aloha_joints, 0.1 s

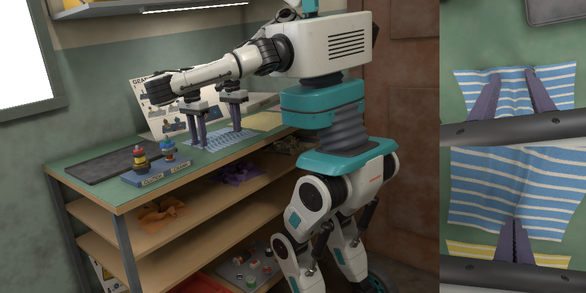R joints 109 -17 -124 75 -58 59 159, 407 115 13, 0 0 -100, 99 14 0, 2. L joints 65 71 -71 119 -99 89 -35, 378 319 17, -1 0 -100, 99 14 -1, 44. Torso joints 324. Base. Camera -799 937 429, 81 -49 -31, -55 -83 -14
[1.128, 1.233, -1.244, 2.078, -1.733, 1.560, -0.603, 0.35, 1.911, -0.289, -2.170, 1.315, -1.007, 1.036, 2.773, 0.02, 0.324, 0.000, 0.000, 0.000]

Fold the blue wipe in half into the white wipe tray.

[1.130, 1.218, -1.243, 2.053, -1.734, 1.562, -0.615, 0.35, 1.904, -0.289, -2.173, 1.315, -1.007, 1.033, 2.771, 0.00, 0.324, 0.000, 0.000, 0.000]
